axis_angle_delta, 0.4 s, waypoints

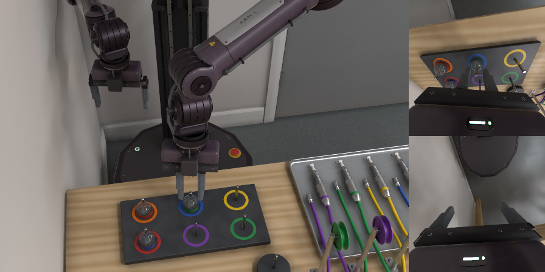R 284 -118 40, 0 0 -100, 0 100 0, 110. L 568 75 60, 26 0 -97, 0 100 0, 30. Camera 1213 136 947, -67 -3 -74, -5 100 0

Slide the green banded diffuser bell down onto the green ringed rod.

right position: 0.0 0.0 0.0; rotation: 0.11 -0.99 -0.04 0.1
left position: 0.0 0.0 -0.1; rotation: -0.65 -0.75 -0.13 0.1; gripper: 0.7
